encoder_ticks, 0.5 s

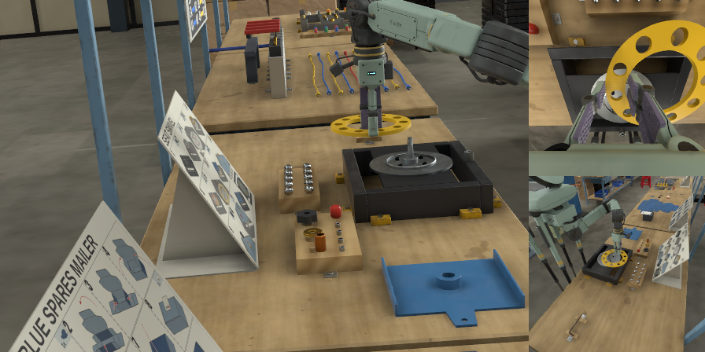R joints -61 110 71 117 64 97 -59, 622 -18 165, 1 0 -100, -3 -100 0, 36. Torso joints 619. Base. Camera 797 1758 614, 4 -96 -29, -100 -1 -9
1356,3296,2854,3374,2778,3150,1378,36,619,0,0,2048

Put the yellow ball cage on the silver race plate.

1203,3233,2815,3516,2782,3161,1518,27,618,0,0,2048
